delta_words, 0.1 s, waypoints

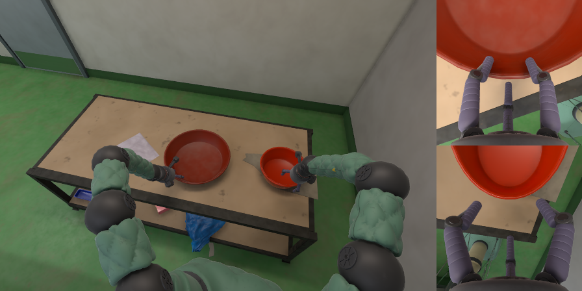R 363 953 521, 1 96 27, 87 -14 48, 95. L -234 1073 606, 26 87 41, 96 -20 -19, 62. Camera 1145, 0 79 61, 100 0 0

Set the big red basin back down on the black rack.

R right 0 tipleft 1 close 1 L left 23 up 78 near 37 tipaway 0 open 32
